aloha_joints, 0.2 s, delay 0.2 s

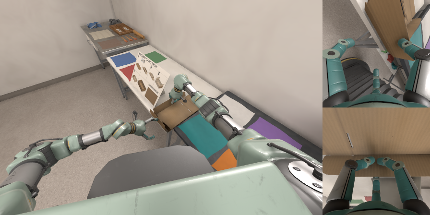R joints 53 15 -40 48 70 -95 -41, 651 -212 839, 15 8 -99, 5 99 9, 17, tips 0 -13 146, 7 7 146, -24 14 146. L joints 46 36 -83 112 -156 49 5, 435 -4 871, 31 -63 -71, 32 -64 70, 109, tips 0 63 147, 54 -31 147, -54 -31 147. Torso joints 472. Base. Head -10 52. Camera 101 -13 1501, 60 -11 -79, -17 -98 0
[0.798, 0.626, -1.444, 1.963, -2.722, 0.857, 0.092, 0.77, 0.000, 0.063, 0.147, 0.054, -0.031, 0.147, -0.054, -0.031, 0.147, 0.924, 0.262, -0.696, 0.840, 1.216, -1.666, -0.718, 0.12, 0.000, -0.013, 0.146, 0.007, 0.007, 0.146, -0.024, 0.014, 0.146, 0.472, 0.000, 0.000, 0.000, -0.175, 0.908]

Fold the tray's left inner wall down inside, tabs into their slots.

[0.798, 0.626, -1.444, 1.963, -2.722, 0.858, 0.092, 0.77, 0.000, 0.063, 0.147, 0.055, -0.031, 0.147, -0.054, -0.031, 0.147, 0.924, 0.262, -0.696, 0.840, 1.216, -1.666, -0.718, 0.31, 0.000, -0.031, 0.147, 0.026, 0.017, 0.147, -0.024, 0.014, 0.146, 0.472, 0.000, 0.000, 0.000, -0.175, 0.908]
